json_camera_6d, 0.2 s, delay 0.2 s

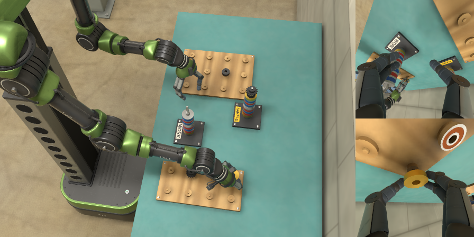R 222 225 1649, 39 10 91, -58 -74 33, 37, tips 0 -26 144, 12 29 146, -12 26 146. L 53 -113 1738, 17 76 63, 84 -44 30, 63, tips 0 40 146, 12 -39 147, -12 -39 147. Base. Camera 1604, -6 -48 -87
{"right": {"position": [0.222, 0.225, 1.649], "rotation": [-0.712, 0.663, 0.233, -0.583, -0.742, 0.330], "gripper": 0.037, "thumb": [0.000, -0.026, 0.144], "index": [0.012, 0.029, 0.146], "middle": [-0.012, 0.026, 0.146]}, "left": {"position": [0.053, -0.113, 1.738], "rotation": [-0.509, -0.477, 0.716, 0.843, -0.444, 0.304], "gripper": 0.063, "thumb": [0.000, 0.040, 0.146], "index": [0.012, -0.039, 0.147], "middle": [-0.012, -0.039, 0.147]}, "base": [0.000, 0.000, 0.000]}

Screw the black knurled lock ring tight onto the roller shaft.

{"right": {"position": [0.202, 0.166, 1.582], "rotation": [-0.712, 0.663, 0.233, -0.584, -0.742, 0.329], "gripper": 0.022, "thumb": [0.000, -0.006, 0.137], "index": [0.012, 0.008, 0.140], "middle": [-0.012, 0.009, 0.141]}, "left": {"position": [0.126, -0.173, 1.804], "rotation": [-0.449, -0.646, 0.617, 0.886, -0.411, 0.215], "gripper": 0.062, "thumb": [0.000, 0.041, 0.146], "index": [0.012, -0.039, 0.147], "middle": [-0.012, -0.040, 0.146]}, "base": [0.000, 0.000, 0.000]}
